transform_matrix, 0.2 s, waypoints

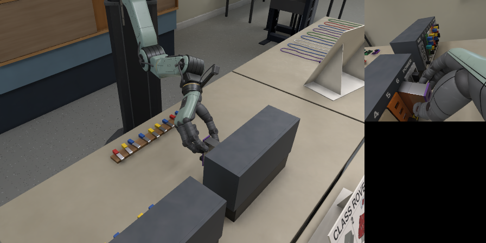R 815 240 159, 56 48 -68, 65 -76 -1, 38, tips 19 27 149, 30 84 150, 8 85 150, -14 48 79. Base. Camera 1484 89 754, -79 9 -60, 11 99 0
matrix: 0.521 0.647 0.557 0.815 0.435 -0.763 0.479 0.240 0.735 -0.007 -0.678 0.159; gripper: 0.038; thumb: 0.019 0.027 0.149; index: 0.030 0.084 0.150; middle: 0.008 0.085 0.150; ring: -0.014 0.048 0.079
base: 0.000 0.000 0.000

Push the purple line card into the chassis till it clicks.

matrix: 0.518 0.647 0.560 0.792 0.434 -0.763 0.480 0.223 0.737 -0.006 -0.675 0.155; middle: 0.008 0.084 0.150; ring: -0.014 0.049 0.079
